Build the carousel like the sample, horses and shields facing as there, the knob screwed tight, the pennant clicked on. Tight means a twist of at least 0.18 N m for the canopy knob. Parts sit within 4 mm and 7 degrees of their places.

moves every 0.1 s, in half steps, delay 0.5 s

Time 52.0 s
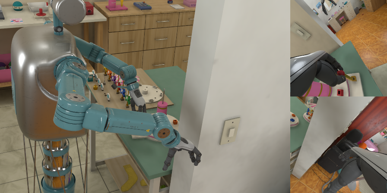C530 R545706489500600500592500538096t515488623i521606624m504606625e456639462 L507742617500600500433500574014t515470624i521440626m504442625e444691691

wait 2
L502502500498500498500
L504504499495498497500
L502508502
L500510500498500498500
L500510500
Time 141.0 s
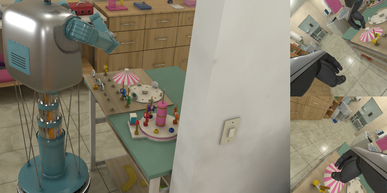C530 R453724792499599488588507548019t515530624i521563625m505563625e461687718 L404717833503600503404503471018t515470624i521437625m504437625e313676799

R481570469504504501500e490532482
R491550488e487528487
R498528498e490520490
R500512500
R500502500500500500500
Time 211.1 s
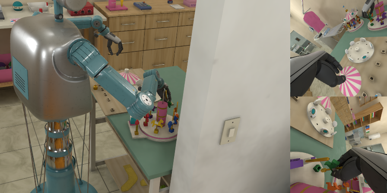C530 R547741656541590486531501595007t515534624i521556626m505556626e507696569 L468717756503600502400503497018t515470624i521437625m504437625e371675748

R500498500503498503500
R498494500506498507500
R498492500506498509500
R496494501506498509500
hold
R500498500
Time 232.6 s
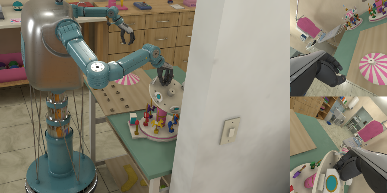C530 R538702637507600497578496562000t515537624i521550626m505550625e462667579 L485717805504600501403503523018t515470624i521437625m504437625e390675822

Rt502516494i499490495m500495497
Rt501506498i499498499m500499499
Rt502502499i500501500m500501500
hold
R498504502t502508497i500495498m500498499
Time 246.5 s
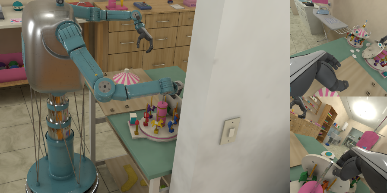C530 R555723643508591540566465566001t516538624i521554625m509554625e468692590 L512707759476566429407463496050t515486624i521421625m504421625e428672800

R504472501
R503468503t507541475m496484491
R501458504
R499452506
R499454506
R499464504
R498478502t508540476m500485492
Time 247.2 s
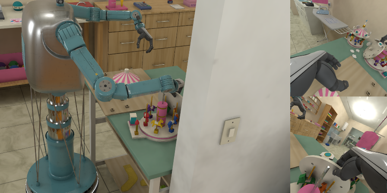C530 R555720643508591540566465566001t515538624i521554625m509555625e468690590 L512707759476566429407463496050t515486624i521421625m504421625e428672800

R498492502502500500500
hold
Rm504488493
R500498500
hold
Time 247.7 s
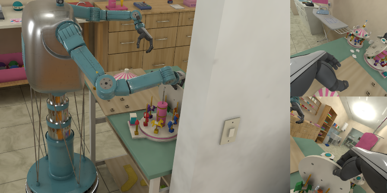C530 R555709644508591540566465566001t515539624i521555625m503555625e470686588 L512707759476566429407463496050t515486624i521421625m504421625e428672800

hold
R500496502502500498500
R499494504
R498490509505500495500t505540476i497470483m503487493
R497486513506500492500
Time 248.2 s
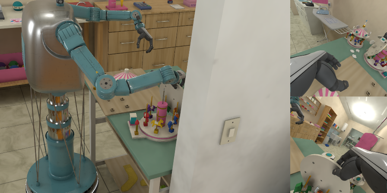C530 R555709644508591541566464566001t517539624i521555626m502554625e470687588 L512707759476566429407463496050t515486624i521421625m504421625e428672800

R496484519510500490500
R495482522510500488500m501485492
R493484524510500488500
R492484526510500490500
R489488531508498492500
R485490534506496492500
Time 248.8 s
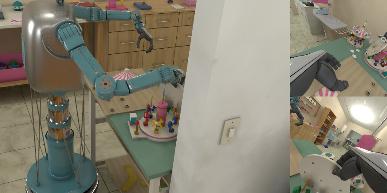C530 R555708646512590543565460565001t517539624i522555626m504555625e469688588 L512707759476566429407463496050t515486624i521421625m504421625e428672800

R479494544503496493500
R471498552503494493500
R466500561503494493500
R463500564503492493500
R463498566503492493500
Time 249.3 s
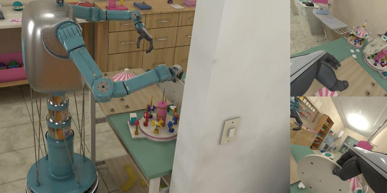C530 R554704653520584550560450562001t517539623i522555626m505555626e466691589 L512707759476566429407463496050t515486624i521421625m504421625e428672800

R461498564503492493500
R461498564503494493500
R459498563503492493500t505539477m500484491
R459498563504492491500
R458498561504492491500
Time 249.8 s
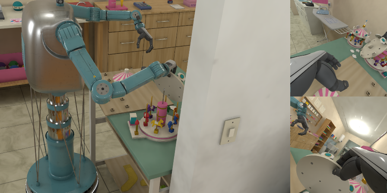C530 R545703669522582553553445564001t517539623i522555626m505555626e465696591 L512707759476566429407463496050t515486624i521421625m504421625e428672800

R456500559503494493500
R453498558503494493500
R452498558505492493500
R452498558505492493500
R451500556503492493500
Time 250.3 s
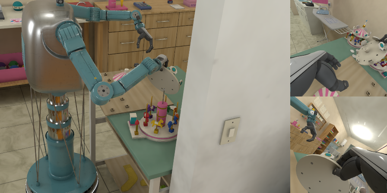C530 R535703685524579556545440566001t516539623i522555626m503555626e464701596 L512707759476566429407463496050t515486624i521421625m504421625e428672800

R453500556503492493500
R451500556505492493500
R451500556505492495500
R451498556505494495500
R451498556505494493500
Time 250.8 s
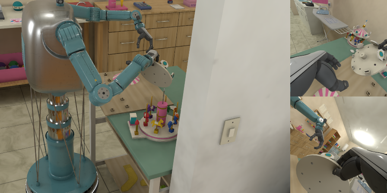C530 R523703701525577559537436567001t516539623i522555626m503555626e461707604 L512707759476566429407463496050t515486624i521421625m504421625e428672800

R453498554505492493500
R456500549503492493500t504539477i497470482
R464500541503494495500
R471500533503496497500
R481498523503498497500
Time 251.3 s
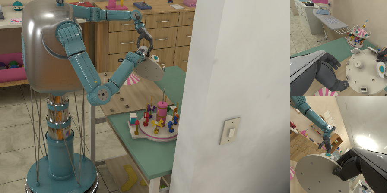C530 R511703715526574563530432567001t516539623i522555626m503555626e458713614 L512707759476566429407463496050t515486624i521421625m504421625e428672800

R487498513502498498500
R493498506
hold
hold
hold
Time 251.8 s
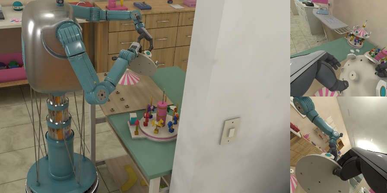C530 R502703727525571566523430567001t516539623i521555626m503555626e455717621 L512707759476566429407463496050t515486624i521421625m504421625e428672800

Rt504538478m502484490
hold
hold
L498510490497498505500
Rm497482489 L496522480492498510500e508504492
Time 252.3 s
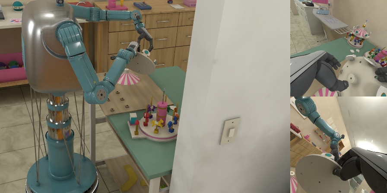C530 R500703728526571566522429567001t516539623i521555626m503555626e455717622 L512707759476566429407463496050t515486624i521421625m504421625e428672800

L493534471487500515500
L495538468484500518500
R500500500 L493538469486500518500
L495528477489500515500
Rt508538478 L497516488494500508500
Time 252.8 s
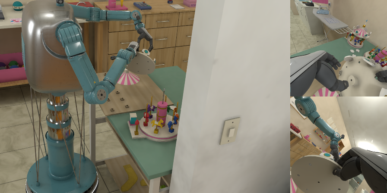C530 R500703728526571566522429567001t515539623i521554625m509556626e455717622 L511708759476566429408462496050t515486624i521421625m504421625e428672800

hold
hold
hold
hold
L495504495497496497500t500498500i500501500
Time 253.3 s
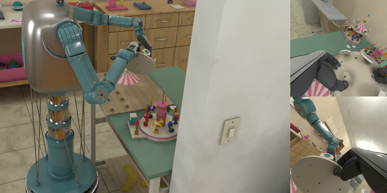C530 R500703728526571566522429567001t513539623i521555625m503556626e455717622 L510716751467552421415448502050t515486624i521421625m504421625e432676794

L490510490494494491500t500493500i500504500m501502500
L483518481491492488500t500498500i500501500m501500500
L480522474489490486500t500493500i500504500m500503500
L483520471t500502500i501500500m500501500
L488514476
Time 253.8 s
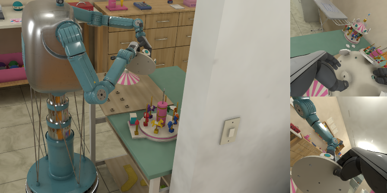C530 R501703728525571566522429567001t514539623i521555625m503556626e455717622 L509717750468551420414449501050t515486624i521421625m504421625e431677795

L496508484i500499500
L499504494500500500500
hold
hold
hold
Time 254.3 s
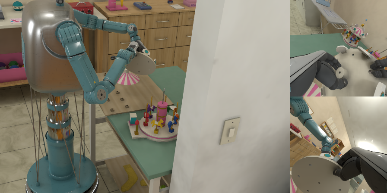C530 R500703728526571566522429567001t514539623i521555625m503556626e455717622 L506721744477548416410456499044t515482624i521423625m504423625e423684798

Rt509538479 Lt500495500i500505500m500504500
hold
Li500505500m500504500
Lt500497500i500505500m500504500
Lt500497500i500505500m500504500
Li500505500m500504500
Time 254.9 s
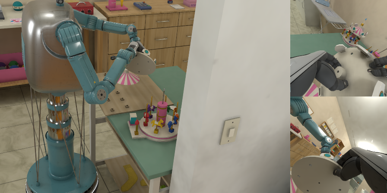C530 R500703728526571566522429567001t514539623i521555625m503556626e455717622 L506722744477548416410456499046t515484624i521423625m504423625e423684798

Lt500497500i500505500m500504500
Lt500500501i501500500m500504500
Lt500501500i500499500m500504500
Lm500504500
Lt500492499i500505499m500501500
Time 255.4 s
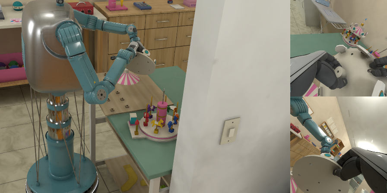C530 R500703728525571566522429567001t515539624i521555625m503555626e455717622 L506722744477548416410456499032t515478624i521432625m504430625e423684798

Lt502478495i499514496m500505498
Lt503468489i499521493m500508496
Lt502475492i499517495m500508497
Li499517495m500509497
hold
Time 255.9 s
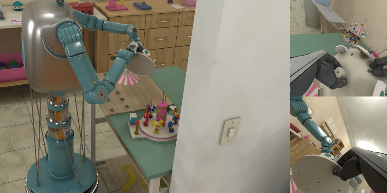C530 R500703728525571566522429567001t515539624i521555625m503555626e455717622 L506722744477548416410456499030t515478624i521432625m504434625e423684798

hold
Lt501476492
hold
hold
Rt504521492i499484493m501491495
Rt499500500i500499500m500499500
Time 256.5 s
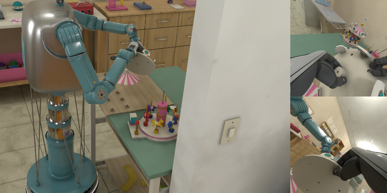C530 R500703728525571566522429567002t515538624i521555626m503555626e455717622 L506722744477548416410456499026t515475624i520434625m504434625e423684798

Rt500499500i500501500m500501500
Rt500499500i499502500m500502500
Rt500499499i500502499m500502499
Rt500499499i500503499m500503499
Rt500493500i500508500m500508500
Rt500488500i500511500m500511500
Rt500490500
Rt500495500m501504500
Rm501501500
Rt500501500
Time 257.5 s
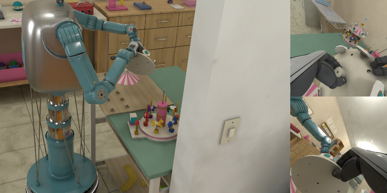C530 R500703728526570566522429567009t515534624i521558625m503559625e455717622 L506722744477548416410456499026t515475624i520434625m504434625e423684798

hold
hold
R499496496
R495488489
R491478477t500500501
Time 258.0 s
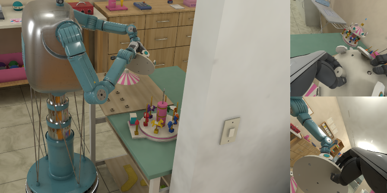C530 R500703728526570566522429567029t515524624i521568625m504568625e455717622 L506722744477548416410456499026t514475624i520434625m504434625e423684798

R488466466498500500500
R494464454495504503500
R506472445489508505500
R520484436481512508500 L500498500502500500500
R534494425472516512500 L500496498507500496500
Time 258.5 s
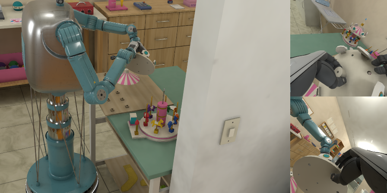C530 R500702727526570566522429567028t515525624i521569625m504568625e455717621 L506722744477548416410456499026t514475624i520434625m504434625e423684798

R543500419469518515500e536468467 L499494496515500495500
R547502416467520518500e538464469 L499490494523500493500
R547502416469520519500e540460468 L498486492531500491500
R549502415469520519500e540456467 L498486490537500490500
R548504420471518519500e537456471 L496486491539500489500t503474492i500519494m501510496
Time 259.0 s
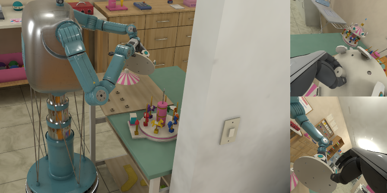C530 R501695714526576559528435571028t515525625i521569625m504568625e457714614 L506722744477549416410456499026t514475624i520434625m504434625e423684798

R543502425473518518500 L496484491539500489500t503471490i500521492m501511495
R534502439479514517500 L496484491539500489500t504468488i500523491m501513494
R523502458484510512500 L497486488539500489500t504466487i499523491
R514502478491506506500 L497488488539500489500
R505500493 L497488488539500491500e526472488
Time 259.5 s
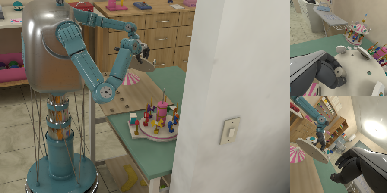C530 R513696689520594529551465579028t515525625i521569625m504568625e468702604 L505720742482571432407465489026t514475624i520434625m504434625e424677801

L495488489539500491500e529472483
L495486487541502489500e530476479
R500500500 L495490487539502489500e530482477
L497490488535500490500
L498492492529500493500
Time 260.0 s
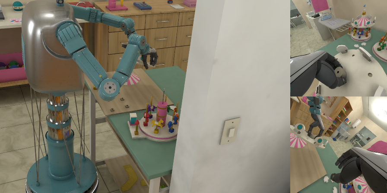C530 R519697677511598514561482577028t515525625i521569625m504568625e472697601 L505718741489590457405479479025t514475624i522435625m504434625e428672801

L499492494520500496500
L497496497512500497500
hold
Lt505465486m501512495
hold
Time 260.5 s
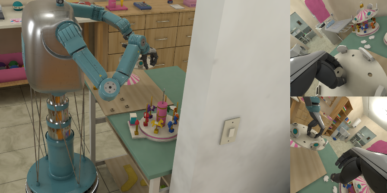C530 R520697677511598514561482577028t515525625i521569625m504568625e472697601 L504716739498599490403495475025t514475624i521435625m504435625e435666796

hold
hold
L507508494498496500500
L513518487498492498500
L523530474495488497500
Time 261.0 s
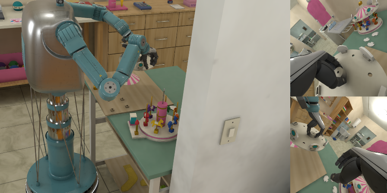C530 R520697677511598514561482577028t515525625i521569625m504568625e472696601 L504715739500600500403501475025t514475624i521435625m504434625e437665793

L531542466493484497500
L535548463493480497500
L534552462493480495500
L533556466495482495500e518530445
L528560471495484495500t506465486e515528447
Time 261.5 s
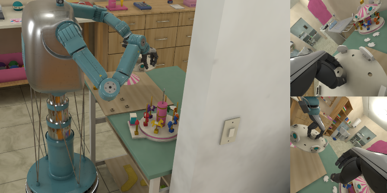C530 R520697677511598514561482577028t515525625i521569625m504568625e472696601 L506718737501600499404501471025t514475624i521435625m505434625e438667791

L521564477495488497500
L514568482497492497500
L510572490498494498500
L505574493
L502574498
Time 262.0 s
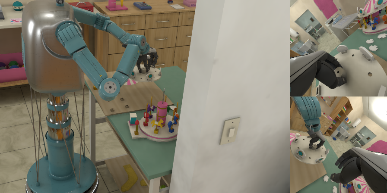C530 R520697677511598514561482577028t515525625i521569625m504568625e472696601 L516733727505600493411501455025t515475624i521435625m505434625e444676776

L500568500e492526475
L500552500e496518480
L500534500e497512486
L498516500e499506494
hold
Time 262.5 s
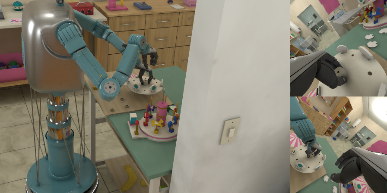C530 R520697677511598514561482577028t515525625i521569625m504568625e472696601 L518750724506600492413501451025t517475624i521435625m505435624e444684768

L500498500
hold
Lt503466487
hold
hold
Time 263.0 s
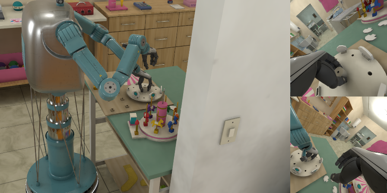C530 R520697677511598514561482577028t515525625i521569625m504568625e472696601 L518761724506599492413501451025t517475624i521435625m505435624e442689763

L500500500
L500506500
L500510500
L500510500
L500510500
L500510500
L500510500
L500506500
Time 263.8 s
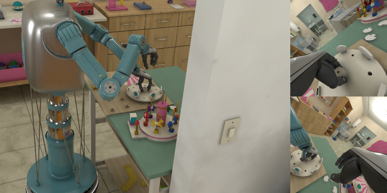C530 R520697677511598514561482577028t515525625i521569625m504568625e472696601 L518762724506599492413501451025t517475624i521435625m505435624e442689762

L498504500t502465487
hold
hold
L500498500
hold
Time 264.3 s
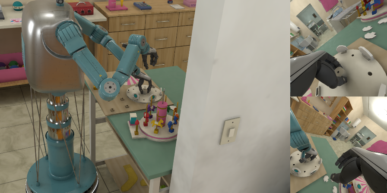C530 R519697677511598514561482577028t515525625i521569625m504568625e472696601 L518764724506599492413501451025t517475624i521435625m505435624e442690761

hold
hold
hold
hold
hold
hold
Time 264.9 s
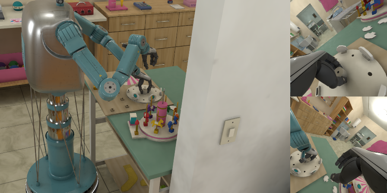C530 R520697677511598514561482577028t515525625i521569625m504568625e472696601 L518764724506599492413501451025t516475624i521435625m505435624e442690761

Rt500497500i500503500m500503500 L500500500t501475492i499516494m500508497
Rt500492500i500508500m500509500 Lt500492499i500505499m500502500
Rt500486500i500513500m500514500 Lt500501500i500499500m500499500
Rt500487500i500513500m500513500 Lt500501500i500499500m500499500
Lt500501500i500498500m500498500
Lt500502500i500498500m500498500
Lt500505500i500494500m500493500
Lt500509499i500489500m500489500
Lt499507500m500491501
Lt499504500m500495500
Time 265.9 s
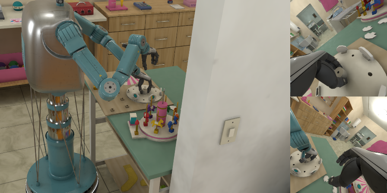C530 R520697677511598514561482577055t515512625i521582625m504582625e472696601 L518764724506599492413501451030t516478625i521433625m504433625e442690761

Lt499500500
Lt500499500
R502504500 L500498500
R509514504498504500500 L500488500
R522528507498508502500 L500472500
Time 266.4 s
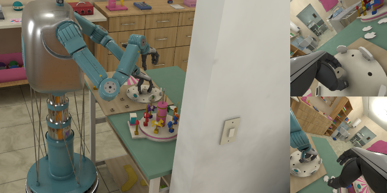C530 R519697677511598514561482577060t515510625i521584625m504584625e472696601 L518764724506599492413501451048t515485624i522423626m504423625e442690761

R542552515497516503500 L500442502
R560576521497522505500 L499418506
R572596529495526505500 L494412526e504460556
R581606531495530505500 L485428551e493462571
R585610532493532506500 L478456575e479474579
R585610530495532505500 L473480582e468486575
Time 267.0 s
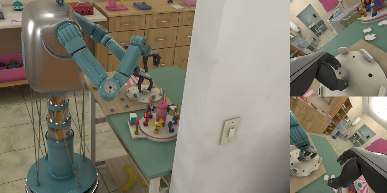C530 R523701678511599512564484575060t515510625i521584625m504584625e472697602 L518760724506599492413501451048t515485624i522422625m504422625e442689763

R587610530495532505500 L478494566e471492556
R582608529495530505500 L487498542e481494535
R569600524497524505500 L496500519
R549588518498518502500
R527566510500510500500
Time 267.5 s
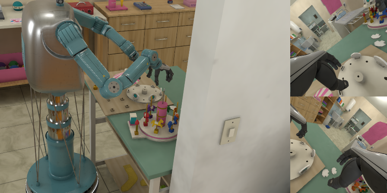C530 R544730686506600505583492555060t515510625i521584625m504584625e473704620 L514743738506599492413501451048t515485624i522422625m504422625e439681782

R509544504
R502522500500502498500
hold
hold
hold
